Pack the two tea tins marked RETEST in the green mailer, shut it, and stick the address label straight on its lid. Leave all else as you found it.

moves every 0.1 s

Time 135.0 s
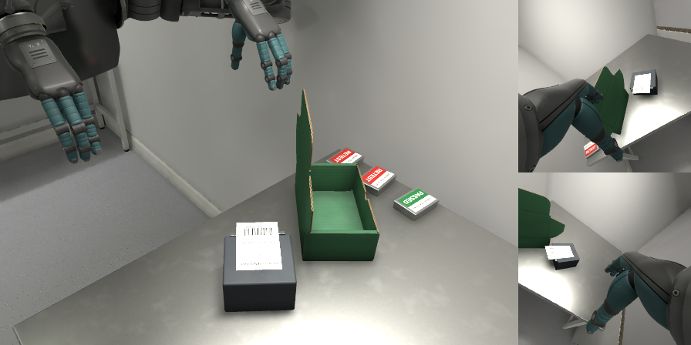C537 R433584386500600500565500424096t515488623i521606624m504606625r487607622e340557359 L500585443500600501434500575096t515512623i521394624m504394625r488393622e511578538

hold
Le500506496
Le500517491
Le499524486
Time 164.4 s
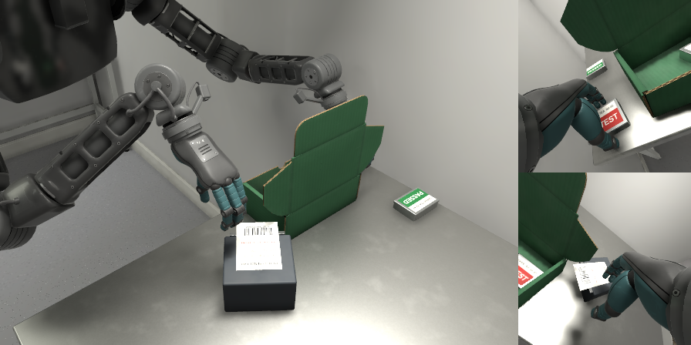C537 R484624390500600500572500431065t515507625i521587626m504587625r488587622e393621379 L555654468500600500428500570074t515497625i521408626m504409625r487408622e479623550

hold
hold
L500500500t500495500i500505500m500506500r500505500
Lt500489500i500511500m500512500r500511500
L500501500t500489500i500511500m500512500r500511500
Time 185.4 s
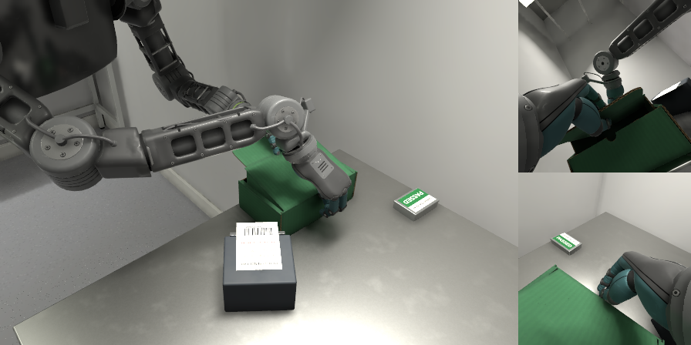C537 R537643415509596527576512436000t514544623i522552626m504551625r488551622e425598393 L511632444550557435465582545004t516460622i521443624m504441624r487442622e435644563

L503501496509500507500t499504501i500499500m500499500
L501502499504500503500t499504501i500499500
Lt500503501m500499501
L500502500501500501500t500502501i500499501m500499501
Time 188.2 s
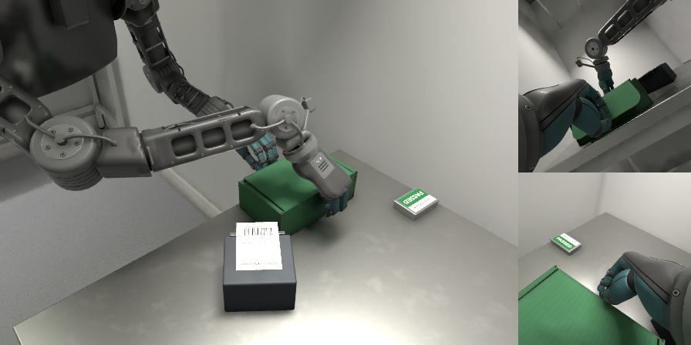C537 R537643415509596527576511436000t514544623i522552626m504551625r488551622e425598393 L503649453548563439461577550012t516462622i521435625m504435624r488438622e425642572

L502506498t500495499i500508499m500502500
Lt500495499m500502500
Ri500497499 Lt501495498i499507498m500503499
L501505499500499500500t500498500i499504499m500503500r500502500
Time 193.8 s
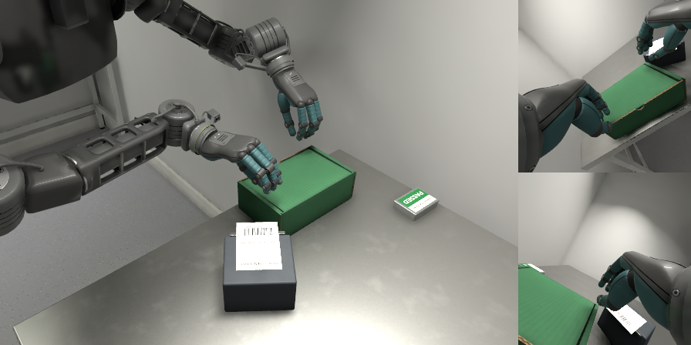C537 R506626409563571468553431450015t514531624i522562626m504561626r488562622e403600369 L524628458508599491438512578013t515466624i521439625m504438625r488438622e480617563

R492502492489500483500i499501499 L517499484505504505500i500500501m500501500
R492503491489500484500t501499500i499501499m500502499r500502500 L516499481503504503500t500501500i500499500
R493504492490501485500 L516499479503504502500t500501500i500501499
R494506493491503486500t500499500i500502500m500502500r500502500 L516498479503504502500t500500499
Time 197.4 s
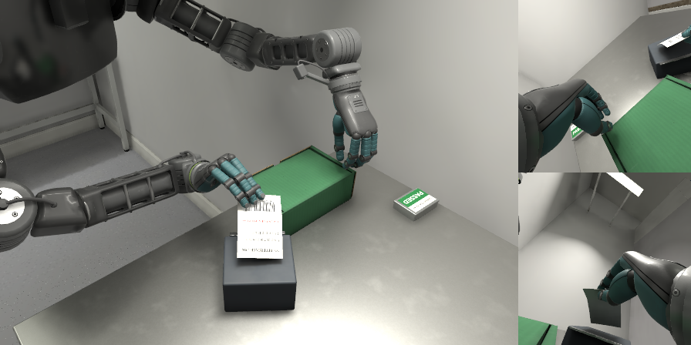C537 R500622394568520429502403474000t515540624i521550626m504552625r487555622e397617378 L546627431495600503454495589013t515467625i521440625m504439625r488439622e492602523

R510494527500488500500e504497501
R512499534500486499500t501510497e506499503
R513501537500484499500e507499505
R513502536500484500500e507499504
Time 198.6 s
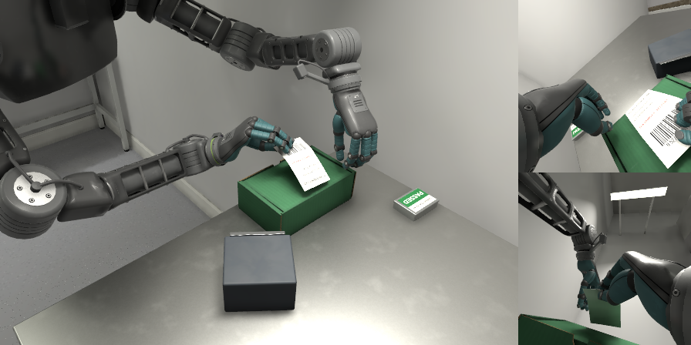C537 R516622436596520482516403480000t515539624i521550626m504552625r488554622e407615384 L546627431495600503454495589013t515467625i521440625m504439625r488439622e492602523

hold
R500500499
R500502500 L498501499501500501500
R499510501503501496500 L490502496505499502500
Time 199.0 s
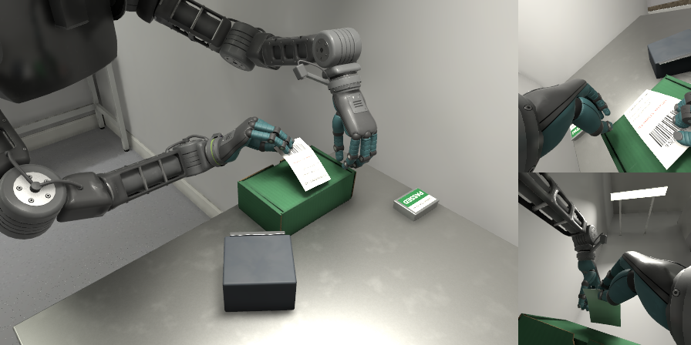C537 R516622436596520482516403479000t515539624i521550626m504552625r488554622e407615384 L545627430494600504454493589013t515467625i521440625m504439625r488439622e492602523

R498517503506502493500e504511515 L481503493508499504500
R497519505505502494500e504510515 L477504492510499505500
R497515504503501497500 L478505492510499505500
R497511503 L478505492509499505500
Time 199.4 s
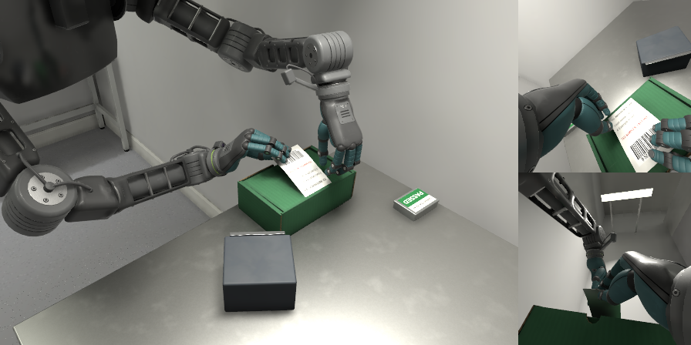C537 R515628438597514481508404473000t515539624i521550626m504552625r488554622e408619389 L537629428488598516454480586013t515467625i521440625m504439625r488439622e491600517

R497509502 L480507493508499504500
R498507503 L486511497506499503500
R499505502t501507498i500496499m500498499r500499500 L491514500
R499501501t500502500i500499500m500499500r500499500 L496514502
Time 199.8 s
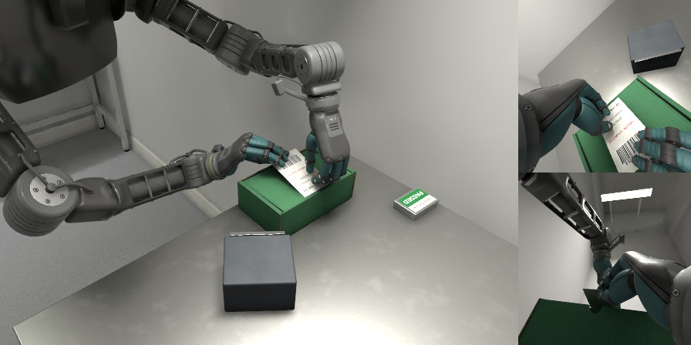C537 R514631439597514481508404473000t515539624i521550626m504552625r488553622e407621391 L530633427483596524454471584013t515467625i521440625m504439625r488439622e490601514

R499499500t500499500i500501500m500501500r500502500 L499511501
Rt500497500i500505501m500504500r500504500 L500507500
Rt500495500i500507500m500506500r500506500 Li500498500
Rt500491500i500513501m500507501r500507500 Lm500498501
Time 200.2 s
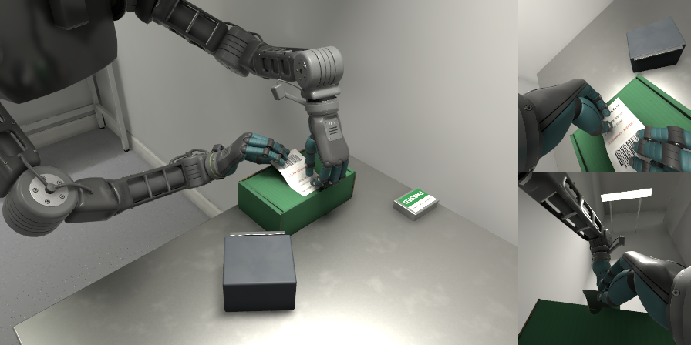C537 R514631439597514481508404473006t515535625i521556626m504557625r488558621e407621390 L530635427483596524454471584011t515467625i521442624m504441624r488439622e489602514

Rt500491499i500508499m500505500 Li500496501
Rt500493499i500503499m500503500 Li500495502
Lm500497502
Li500494502
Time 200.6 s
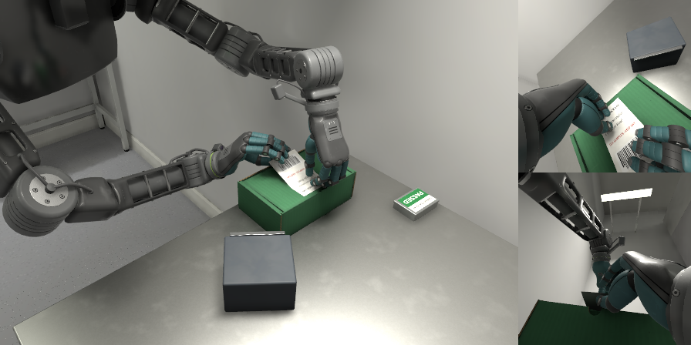C537 R514631439597514481508404473016t515530623i521561625m504561625r487562622e407621390 L530635427483596524454471584011t515467625i521442625m504441625r488439622e489602514

Lm500496502
R497501503t500497501 Li501493502
R491501511
R485503518 Li501492502m500495502
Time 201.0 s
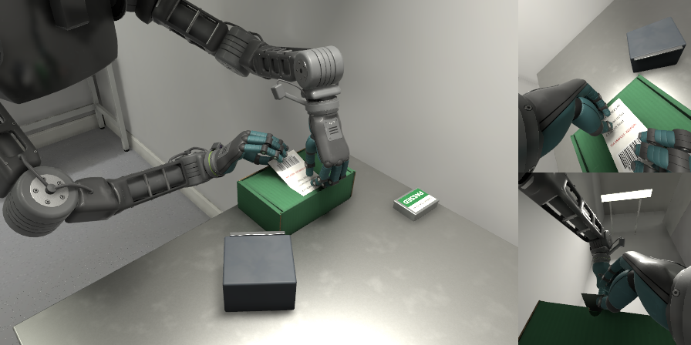C537 R512631441597514481508404473018t513528624i521561625m504561625r487562622e407621391 L530635426483596524454471584011t515467625i521442625m504441625r488439622e489602514

R482507523499500501500
R482514523498500502500t502500500 Li500491502
R484525521497499503500t501498501e498508511 Li500492502
R488530517497498504500t501500501e499508511 Lm500496502
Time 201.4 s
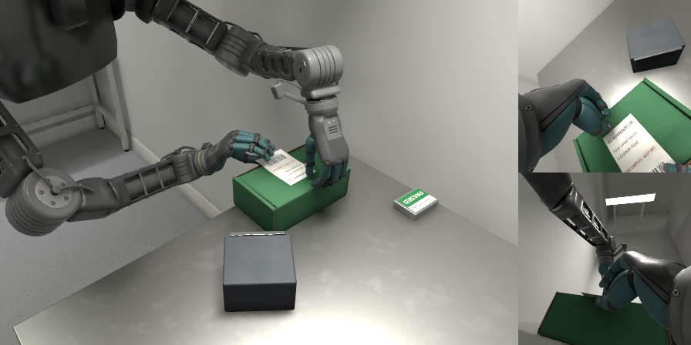C537 R506638450597516481512404476018t515528624i521561625m504561625r487562622e406625394 L530635427483596524454471584013t515467625i521440625m504439625r488439622e489602514

R491531514497499504500e498508511
R494527510497499504500t500504500
R498522505498499504500r501493498
R501518500m501489497 L498505503
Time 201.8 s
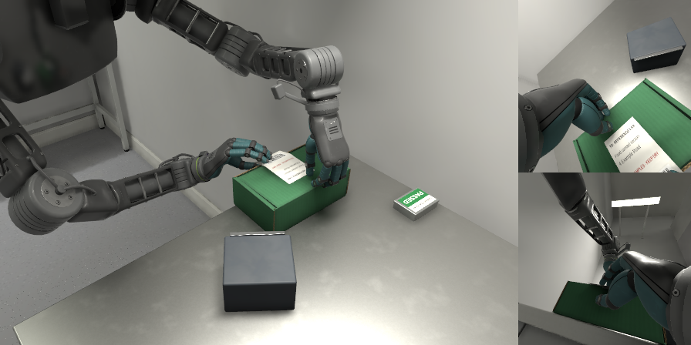C537 R504644452597517481513403481024t515531625i522567626m503575628r487578624e405627397 L530635426483596524454471584012t515467625i521440625m504440625r488439622e489602514

R505515496i499493499m501483496r502480496 L494505508i501492502
R506513494i499492498m501480494r501477495 L489506514i501492502
R506513494i499490498m500478493r501474494 L483507521
Ri499490498m500476492r502473493 L479508526i500497501m500499500
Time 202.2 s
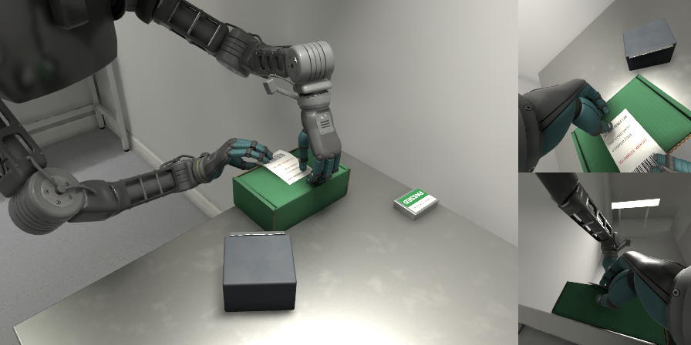C537 R505644452597516481512402482022t515532625i521566626m504572628r487576624e405626397 L527634430484596523454472584017t515467625i521435627m504436627r488439622e489605520

Ri499490498m500476492r502472492 L478509528i500499500m500500499
Ri499490498m501475491r502472492 L478509528i500501500m500503499
Ri499490497m501475490r502471491 L477509528m500503499
Rm501475490r503473491 L478508523i500512498m500503499
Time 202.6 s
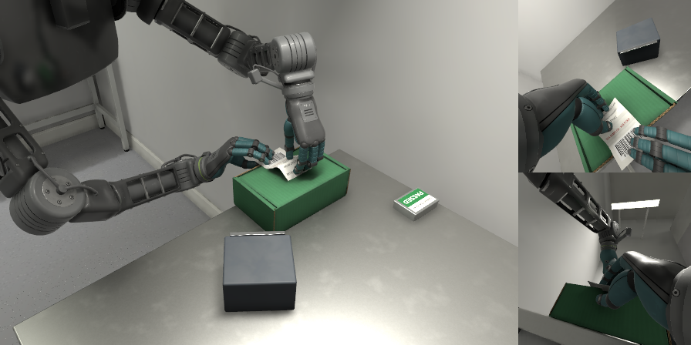C537 R506642451597515481512402482018t515532625i521564626m504566626r486568622e406626397 L521633439485597521453474584019t515467625i521428628m504437625r488439622e489610530

Ri500489497m500476491r503474490 L485504508i500513497m500503500
R500522497m500477491r503473490 L494500488t500500499i500510497m500503501
Ri500489497m502476490 L505497467i500507498m500502501
Ri499489496m504474488r505471489 L513497456t501495499i500503500m500500501
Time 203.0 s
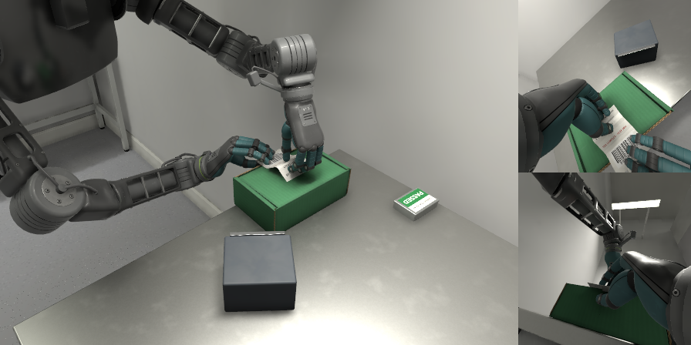C537 R506642451597515481512402482017t515532625i521563626m503566627r484567623e406626397 L519632435483596524454471584015t514471625i521441624m504440625r488439622e489608525

Ri499488496m502474488r506470488 L513500459t501496499i500499501
Rm498475488 L509504470i500497501m500499500
Rr506471487 L503510483
Rm499475488 L498512493
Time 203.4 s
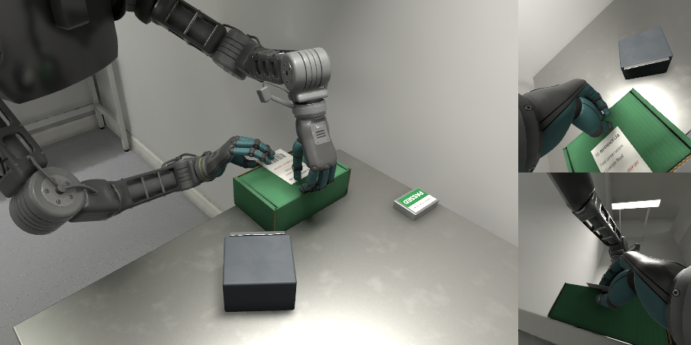C537 R506642451597515481512402483015t515532625i521562625m507563626r487566622e406626397 L524634422483595524454470584012t515467624i521440625m504439625r488439622e488603511

Rm498475487 L493508504
L488505513
L483505521t500501501e503511523
Rm501474487r499472487 L479505525i500498501
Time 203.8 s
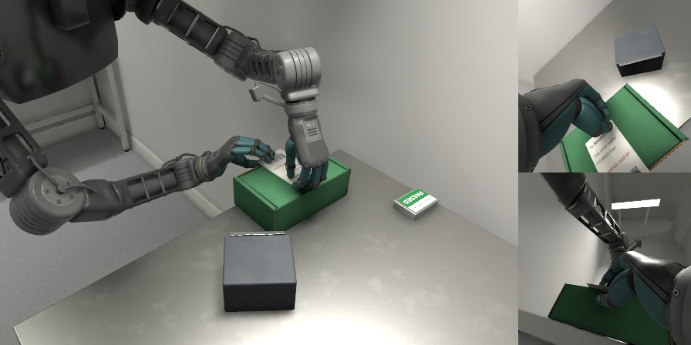C537 R506641451597515481512402482015t515532625i521561625m504563626r491565622e406626396 L520635426484596523454472584012t515467624i521440625m504440625r488439622e488606516

Rm501474486 L477506528
L476506528
Rm503474486r499473487 L473509530
L473512530m502514497
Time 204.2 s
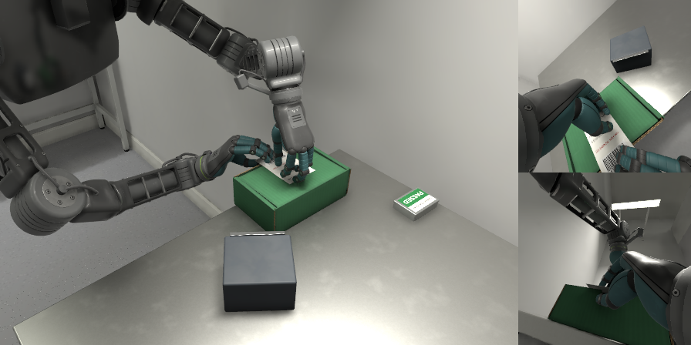C537 R506641451597515482512402483013t515532625i521559625m503562625r491562621e406626396 L514632434487597520453476585027t515468625i521438626m501413629r488439622e488611526

Ri499493498r499474488 L479516523i500502499m503526495
L484518516m504535495
Ri500494498 Lm503541492
Ri500494498 Lm503542492
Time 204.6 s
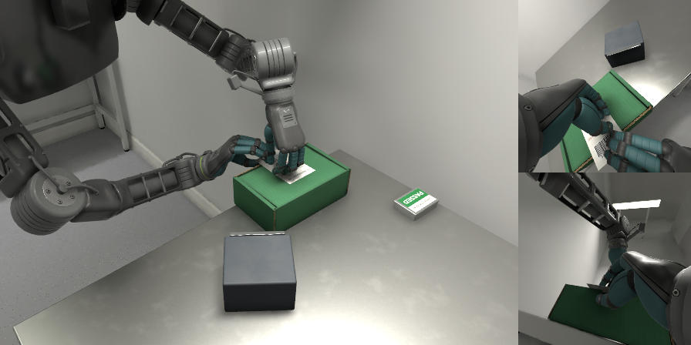C537 R506641451597515481512402483014t515532625i521560625m502563626r489563621e406626396 L510636438485596522453474584010t515468625i521441625m504445623r488439622e487613531

Ri500494498r501474488 Lm501514494
R497523497r501474488 Li500497501m500497501
R497515500 Lm499490504
R497505500 Lt499502500m499489504
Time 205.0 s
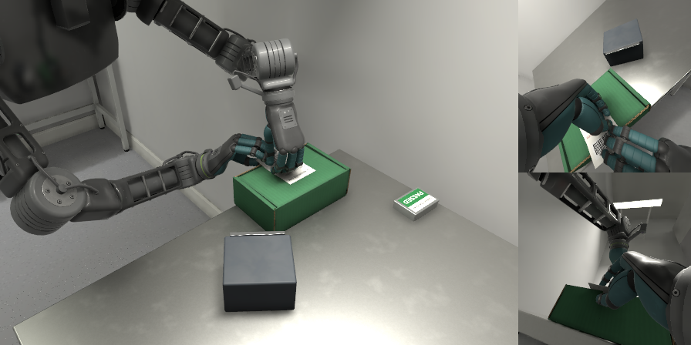C537 R507640451597517481513402483011t515532625i521559625m502558624r484559621e406626396 L510636438484596523454472584006t516464624i521442624m504443624r488439622e487613530

R497499500m504476487 Li501496502
R496497501i500498500m503481489r506481490 L497502503t498504500i501494502
R495501502i500504502m502487491 L500495505t498505501m500496502
R495504502i500506502m501492494r504488493 L507488508t499505501i501491502m500496502
